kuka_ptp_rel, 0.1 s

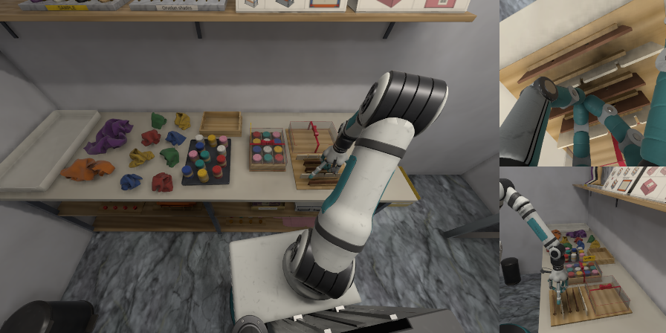R joints 35 35 107 0 38 -38, 479 -298 105, 0 0 -100, 100 4 0, 2, tips 0 -10 142, 110 -36 132, 7 6 143, -7 6 143, -110 -36 132. Torso joints 737. Base. Camera 15 173 854, 58 -9 -81, -16 -99 0

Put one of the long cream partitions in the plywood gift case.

PTP_REL {A1 0.09, A2 0.71, A3 -0.35, A4 0.11, A5 -0.54, A6 2.31}
GRIP(15.4)
SET_thumb({thumb_x 0.0, thumb_y 2.7, thumb_z 0.3})
SET_middle({middle_x 1.1, middle_y 1.5, middle_z 1.4})
SET_ring({ring_x -1.1, ring_y 1.5, ring_z 1.4})
